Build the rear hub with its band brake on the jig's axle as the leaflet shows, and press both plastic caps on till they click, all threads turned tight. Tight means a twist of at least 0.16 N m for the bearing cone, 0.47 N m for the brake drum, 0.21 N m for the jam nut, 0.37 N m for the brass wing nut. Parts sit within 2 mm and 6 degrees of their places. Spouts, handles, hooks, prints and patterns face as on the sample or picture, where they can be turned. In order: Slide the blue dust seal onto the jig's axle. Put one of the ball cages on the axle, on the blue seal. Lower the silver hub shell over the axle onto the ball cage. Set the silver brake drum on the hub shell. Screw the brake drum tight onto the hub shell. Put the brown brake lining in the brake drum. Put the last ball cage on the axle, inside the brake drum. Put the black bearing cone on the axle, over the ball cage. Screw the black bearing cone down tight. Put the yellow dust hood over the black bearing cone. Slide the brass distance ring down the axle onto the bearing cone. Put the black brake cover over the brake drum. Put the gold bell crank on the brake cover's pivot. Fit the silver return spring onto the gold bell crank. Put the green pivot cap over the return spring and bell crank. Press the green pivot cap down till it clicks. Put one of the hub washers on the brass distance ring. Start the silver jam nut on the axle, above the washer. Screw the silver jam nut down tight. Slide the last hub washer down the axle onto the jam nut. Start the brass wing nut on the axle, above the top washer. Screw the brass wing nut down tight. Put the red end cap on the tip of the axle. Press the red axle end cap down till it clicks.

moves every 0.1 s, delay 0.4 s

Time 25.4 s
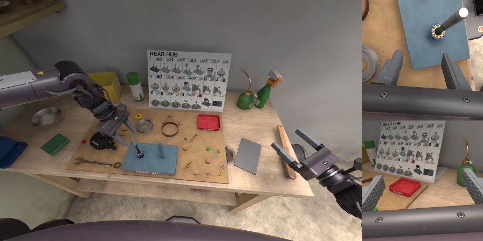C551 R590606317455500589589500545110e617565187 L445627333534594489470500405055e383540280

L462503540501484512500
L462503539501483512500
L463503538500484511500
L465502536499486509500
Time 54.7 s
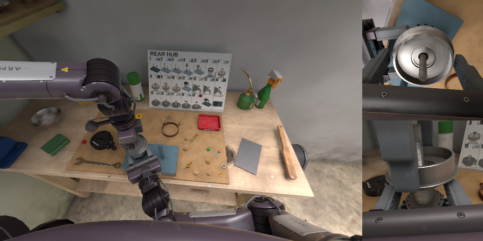C551 R457626320455500590590500545055e561621259 L458621318500600500463500593090e394529289

hold
hold
L501500498500500500494
hold
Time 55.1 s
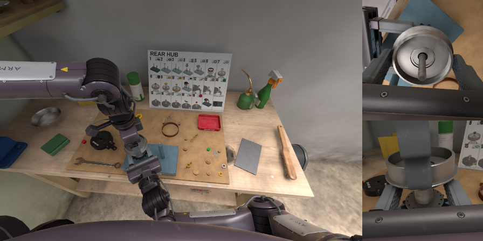C551 R457626320455500590590500545055e561621259 L458621318500600500455500589080e394529289

hold
L501500498500514500500
L501500498500529500500
L501500498500540500500e502495500
L501500498500547500500
L501500498500551500500
L501500498500551500500e502494499
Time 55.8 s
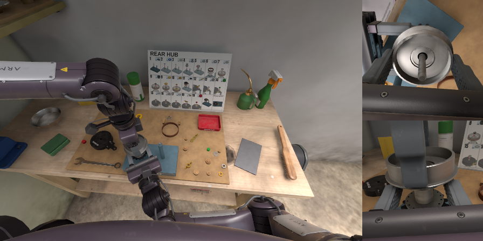C551 R457626320456500590590500544055e561621259 L458621318500600500475500597079e394529289

L501500498500551500500
L501500498500551500500
L501500498500551500500e503494500
L501500498500551500500
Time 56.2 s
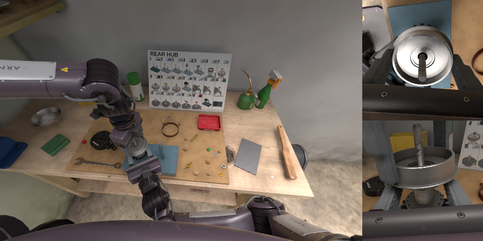C551 R457626320456500590590500544055e561621259 L458621318500600500546500589079e395526288

L501500498500551500500
L501500498500552500500e504495500
L501500498500552500500
L501500498500551500500
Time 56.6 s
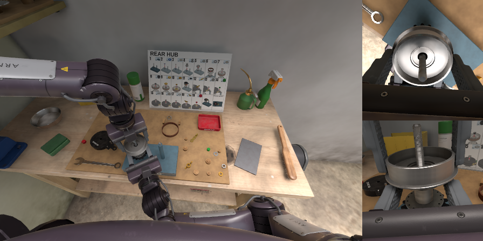C551 R457627320455500590590500545055e561621259 L458621318500600500595500531079e396524288

L501500498499551500500e500503502
L501500498499551500500
L500500498500551500500
L500500498500551500500
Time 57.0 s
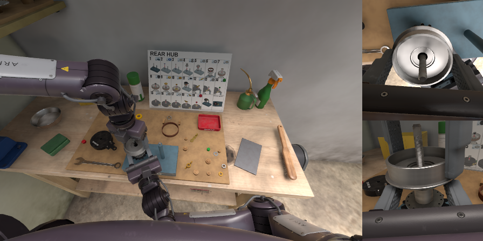C551 R457626320455500590590500545055e561621259 L458621318500600500589500455079e397522288

L500500498500551500500e499504501
L500500498499551500500
L500500498499551500500
L500500498500551500500
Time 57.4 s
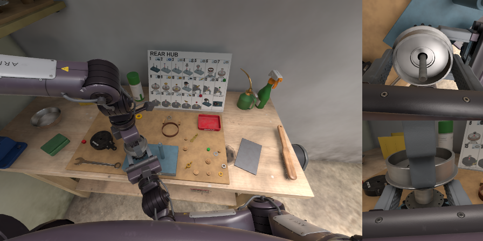C551 R456626320455500590590500545055e561621259 L458621318500600500533500405079e397522288

L501500498500551500500
L501500498500549500500e505492500
L500500499500540500500
L501500499500530500511
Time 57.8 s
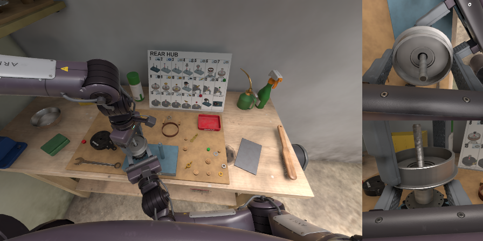C551 R456626320455500590590500545055e561621259 L458621318500600500457500410079e397522287

L501499499500517500500
hold
hold
L501499499
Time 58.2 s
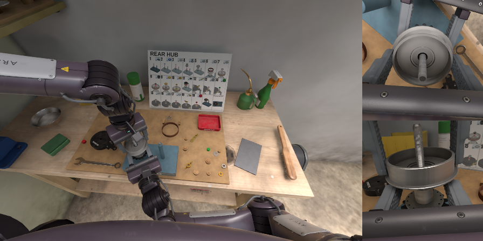C551 R456627320455500590590500545055e561621259 L458621318500600500413500451079e398519287

hold
hold
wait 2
L501499499500486501500
L501500499500471501500
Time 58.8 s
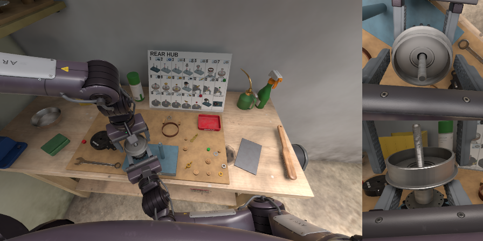C551 R457627320455500590590500545055e561621259 L458621318501600500411500455090e398519287

L501500499500460500500
L500499498500453500500e498506501
L501499499500450500500
L501499499500450500500
L501499499500449500500e498505501
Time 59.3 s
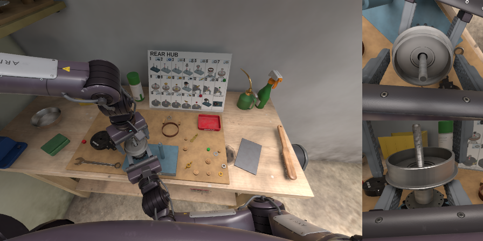C551 R457627320455500590590500545055e561621259 L458621318500600500434500425090e398521288

L501499499500449500500
L501499499500449500500
L501500498500449501500
L501500499500449501500e499504502
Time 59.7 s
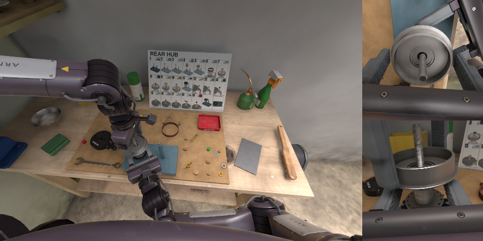C551 R457626320455500590590500545055e561621259 L458621318500600499505499400090e396523288

L501499499500450500500
L501499499500450500500
L501499498500449501500e500504502
L501499498500449501500
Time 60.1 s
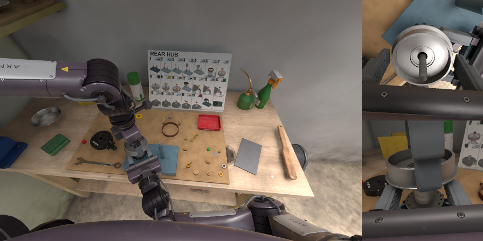C551 R457626320455500590590500545055e561621259 L458621318500600499573500432090e396526289

L501499499500449500500
L501500499500449500500e499504501
L501500499500449501500
L501499499500449501500e503495501
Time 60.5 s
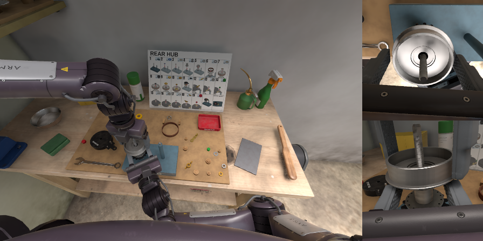C551 R457626320455500590590500545055e561621259 L458621318500600499600500502090e395528289

L501499499500449500500e502494499
L501499499501450500500
L501499498500449500500
L501499498500449500500e501504502
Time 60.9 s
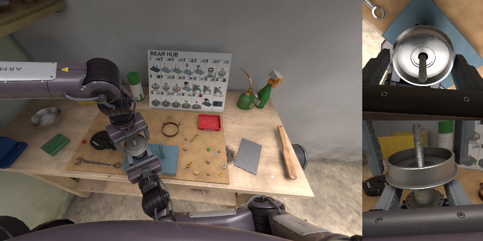C551 R457626320455500590590500545055e561621259 L458621318500600499570501571090e395529289

L501499499500451501500e503497502
L501499499500460500500e504493500
L501499499500470500484
L501499499500484500500
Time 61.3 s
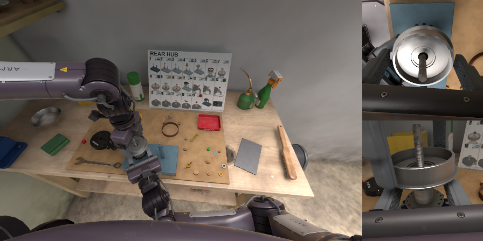C551 R457626320455500590590500545055e561621259 L458621318500600500500500600090e394530289

L501500499500495500500
hold
hold
hold
